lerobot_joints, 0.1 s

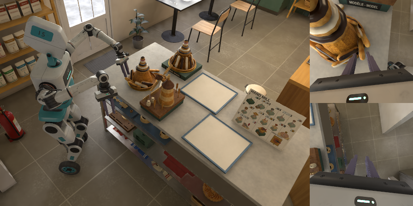R joints 141 43 -122 80 -72 101 87, 503 -365 314, 13 -22 -97, -87 -50 0, 32. L joints 118 56 -124 96 -71 55 7, 549 270 98, 28 -27 -92, -45 -88 12, 38. Torso joints 372. Base. Camera 729 -1347 1469, 4 68 -73, 100 0 5
{"right_j1.pos": 140.5, "right_j2.pos": 43.0, "right_j3.pos": -122.3, "right_j4.pos": 80.3, "right_j5.pos": -71.8, "right_j6.pos": 101.2, "right_j7.pos": 87.4, "right_grip.pos": 25, "left_j1.pos": 117.7, "left_j2.pos": 56.1, "left_j3.pos": -124.2, "left_j4.pos": 96.2, "left_j5.pos": -71.5, "left_j6.pos": 55.4, "left_j7.pos": 6.5, "left_grip.pos": 30, "t1.pos": 372.0, "forward.pos": 0.0, "left.pos": 0.0, "turn_left.pos": 0.0}

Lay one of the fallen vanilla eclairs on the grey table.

{"right_j1.pos": 140.5, "right_j2.pos": 43.0, "right_j3.pos": -122.3, "right_j4.pos": 80.3, "right_j5.pos": -71.8, "right_j6.pos": 101.2, "right_j7.pos": 87.4, "right_grip.pos": 25, "left_j1.pos": 119.0, "left_j2.pos": 54.1, "left_j3.pos": -125.6, "left_j4.pos": 101.4, "left_j5.pos": -81.4, "left_j6.pos": 54.8, "left_j7.pos": 13.5, "left_grip.pos": 30, "t1.pos": 371.9, "forward.pos": 0.1, "left.pos": 0.0, "turn_left.pos": 0.0}
